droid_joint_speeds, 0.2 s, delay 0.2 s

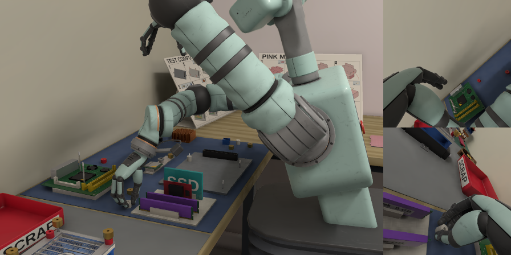R joints 99 21 -72 94 78 -75 66, 484 166 14, -1 0 -100, 58 81 0, 7, tips 13 31 105, 20 51 105, 5 50 106. L joints 151 44 -78 94 138 -116 122, 461 -32 343, 0 0 -100, -100 0 0, 81, tips 13 10 103, 18 -89 104, 3 -90 105. Torso joints 118. Base. Camera 82 979 449, 28 -92 -27, -96 -29 0

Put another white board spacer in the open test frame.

[0.11, 0.07, 0.09, 0.04, 0.23, -0.04, -0.16, 1.00, 0.000, 0.000, 0.000, 0.000, 0.000, 0.000, 0.000, 0.000, 0.000, 0.00, 0.00, 0.00, 0.00, 0.00, 0.00, 0.00, 0.00, 0.000, 0.000, 0.000, 0.000, 0.000, 0.000, 0.000, 0.000, 0.000, 0.000, 0.000, 0.000, 0.00]
